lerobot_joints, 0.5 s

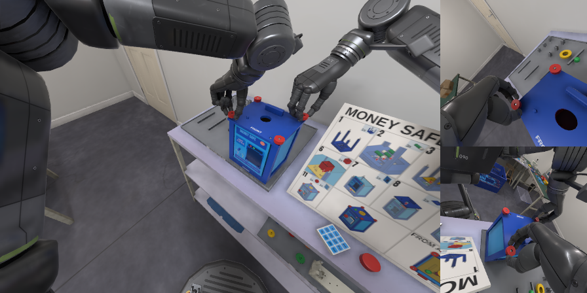R joints 112 28 -83 58 130 -101 -74, 544 -138 224, -1 -2 -100, -43 90 -1, 20, tips 15 29 124, 24 64 126, 6 64 125, -10 41 66, -22 39 60. L joints 141 11 -116 91 99 -91 114, 525 63 221, -1 -1 -100, -70 -71 2, 20, tips 15 -28 125, 24 -64 125, 6 -63 125, -10 -40 66, -21 -39 60. Torso joints 188. Base. Head 12 38. Camera 156 16 471, 67 16 -73, 20 -98 -3
{"right_j1.pos": 112.0, "right_j2.pos": 27.6, "right_j3.pos": -82.8, "right_j4.pos": 58.4, "right_j5.pos": 130.0, "right_j6.pos": -100.6, "right_j7.pos": -74.0, "right_grip.pos": 21, "right_thumb_x.pos": 14.7, "right_thumb_y.pos": 28.7, "right_thumb_z.pos": 124.1, "right_index_x.pos": 24.0, "right_index_y.pos": 63.7, "right_index_z.pos": 125.8, "right_middle_x.pos": 6.3, "right_middle_y.pos": 63.7, "right_middle_z.pos": 125.2, "right_ring_x.pos": -9.5, "right_ring_y.pos": 40.5, "right_ring_z.pos": 66.2, "right_little_x.pos": -21.6, "right_little_y.pos": 38.7, "right_little_z.pos": 59.7, "left_j1.pos": 141.0, "left_j2.pos": 10.8, "left_j3.pos": -115.9, "left_j4.pos": 90.6, "left_j5.pos": 98.7, "left_j6.pos": -91.2, "left_j7.pos": 114.0, "left_grip.pos": 21, "left_thumb_x.pos": 15.2, "left_thumb_y.pos": -28.5, "left_thumb_z.pos": 124.9, "left_index_x.pos": 23.8, "left_index_y.pos": -63.8, "left_index_z.pos": 124.9, "left_middle_x.pos": 5.9, "left_middle_y.pos": -63.2, "left_middle_z.pos": 125.5, "left_ring_x.pos": -9.6, "left_ring_y.pos": -39.9, "left_ring_z.pos": 65.7, "left_little_x.pos": -20.8, "left_little_y.pos": -38.7, "left_little_z.pos": 59.7, "t1.pos": 188.3, "forward.pos": 0.0, "left.pos": 0.0, "turn_left.pos": 0.0, "pan.pos": 11.6, "tilt.pos": 38.0}

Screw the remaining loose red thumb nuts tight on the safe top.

{"right_j1.pos": 122.7, "right_j2.pos": 43.4, "right_j3.pos": -95.2, "right_j4.pos": 89.9, "right_j5.pos": 113.6, "right_j6.pos": -66.0, "right_j7.pos": -11.4, "right_grip.pos": 0, "right_thumb_x.pos": 19.5, "right_thumb_y.pos": 65.7, "right_thumb_z.pos": 107.7, "right_index_x.pos": 21.1, "right_index_y.pos": 43.0, "right_index_z.pos": 117.6, "right_middle_x.pos": 5.4, "right_middle_y.pos": 46.6, "right_middle_z.pos": 116.7, "right_ring_x.pos": -10.5, "right_ring_y.pos": 40.6, "right_ring_z.pos": 61.6, "right_little_x.pos": -20.0, "right_little_y.pos": 39.3, "right_little_z.pos": 55.5, "left_j1.pos": 137.0, "left_j2.pos": 30.3, "left_j3.pos": -109.2, "left_j4.pos": 103.8, "left_j5.pos": 89.7, "left_j6.pos": -64.6, "left_j7.pos": 63.7, "left_grip.pos": 1, "left_thumb_x.pos": 18.2, "left_thumb_y.pos": -61.5, "left_thumb_z.pos": 111.1, "left_index_x.pos": 21.8, "left_index_y.pos": -49.6, "left_index_z.pos": 119.9, "left_middle_x.pos": 5.9, "left_middle_y.pos": -48.8, "left_middle_z.pos": 118.3, "left_ring_x.pos": -9.5, "left_ring_y.pos": -40.4, "left_ring_z.pos": 61.0, "left_little_x.pos": -20.0, "left_little_y.pos": -39.3, "left_little_z.pos": 54.9, "t1.pos": 187.3, "forward.pos": 0.1, "left.pos": -0.1, "turn_left.pos": 0.0, "pan.pos": 11.5, "tilt.pos": 38.0}
